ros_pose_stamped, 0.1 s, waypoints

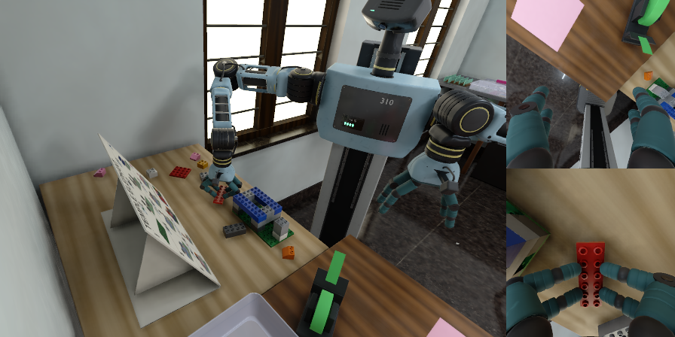R 341 -381 12, 0 0 -100, 30 -95 0, 20, tips 19 -18 108, 19 18 108, -19 18 109, -19 -18 108. L 432 149 251, -1 0 -100, 19 -98 0, 112, tips 19 66 131, 19 -66 131, -19 -66 131, -19 66 131. Base. Camera 1022 13 624, -78 -33 -53, -43 90 8
right_pose: {position: {x: 0.3412, y: -0.3813, z: 0.0124}, orientation: {x: 0.989, y: 0.151, z: 0.000, w: 0.002}}
right_gripper: {position: 0.0199}
right_thumb: {thumb_x: 0.0185, thumb_y: -0.0179, thumb_z: 0.1081}
right_index: {index_x: 0.0186, index_y: 0.0183, index_z: 0.1085}
right_middle: {middle_x: -0.0186, middle_y: 0.0182, middle_z: 0.1085}
right_ring: {ring_x: -0.0186, ring_y: -0.0179, ring_z: 0.1080}
left_pose: {position: {x: 0.4319, y: 0.1495, z: 0.2514}, orientation: {x: -0.995, y: -0.096, z: 0.003, w: 0.001}}
left_gripper: {position: 0.1117}
left_thumb: {thumb_x: 0.0185, thumb_y: 0.0661, thumb_z: 0.1310}
left_index: {index_x: 0.0186, index_y: -0.0661, index_z: 0.1310}
left_middle: {middle_x: -0.0186, middle_y: -0.0661, middle_z: 0.1310}
left_ring: {ring_x: -0.0186, ring_y: 0.0661, ring_z: 0.1310}
base: {forward: 0.0000, left: 0.0000, turn_left: 0.000}

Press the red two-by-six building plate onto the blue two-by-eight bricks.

right_pose: {position: {x: 0.3386, y: -0.3794, z: 0.0607}, orientation: {x: 0.989, y: 0.149, z: -0.001, w: -0.001}}
right_gripper: {position: 0.0052}
right_thumb: {thumb_x: 0.0185, thumb_y: -0.0119, thumb_z: 0.1042}
right_index: {index_x: 0.0186, index_y: 0.0094, index_z: 0.1025}
right_middle: {middle_x: -0.0186, middle_y: 0.0092, middle_z: 0.1025}
right_ring: {ring_x: -0.0186, ring_y: -0.0100, ring_z: 0.1030}
left_pose: {position: {x: 0.4313, y: 0.1502, z: 0.2515}, orientation: {x: -0.995, y: -0.096, z: 0.003, w: 0.001}}
base: {forward: 0.0001, left: 0.0003, turn_left: 0.000}
